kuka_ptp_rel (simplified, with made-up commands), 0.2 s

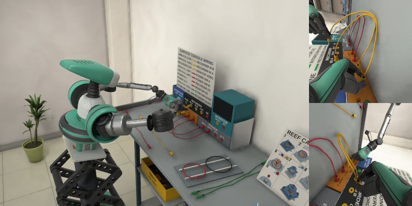R joints 121 45 -116 101 83 -11 -50, 648 -59 154, 86 9 -50, -11 99 -1, 2, tips 15 36 124, 15 60 126, 7 45 62, -10 43 56, -22 42 51. L joints 91 42 -89 72 111 -32 -91, 716 147 39, 70 0 -72, 0 100 0, 1, tips 17 -36 124, 17 -59 126, 7 -45 63, -10 -43 56, -22 -42 51. Torso joints 196. Base. Camera -276 -1354 948, 43 79 -43, 88 -47 0

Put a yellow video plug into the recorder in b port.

R: PTP_REL {A1 -0.14, A2 -0.33, A3 -0.13, A4 -0.60, A5 1.60, A6 0.20, A7 -1.51}
R: GRIP(0.0)
L: PTP_REL {A1 -0.30, A2 -2.24, A3 0.61, A4 -3.60, A5 0.54, A6 -0.87, A7 -0.71}
L: GRIP(0.0)
SET_base({forward -0.4, left 0.0, turn_left 0.03})
